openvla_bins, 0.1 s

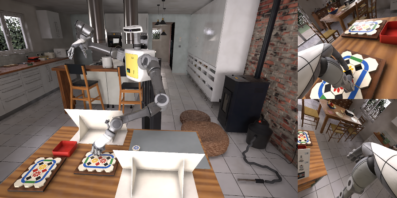R -573 -343 1298, -1 93 37, -80 22 -56, 104, tips 9 -10 133, 25 112 135, 7 113 135, -11 113 131. L -322 346 1013, -21 86 48, 63 -26 73, 5, tips 17 -36 123, 18 -66 125, 7 -48 68, -11 -46 61. Base. Camera 1609, 1 -93 -37

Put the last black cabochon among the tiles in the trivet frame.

128 128 128 128 128 128 255 128 128 128 128 128 128 128 128 128 128 128 128 120 131 129 127 131 130 0 128 128 128 128 128 128 128 128 128 128 128 128 128 128 128
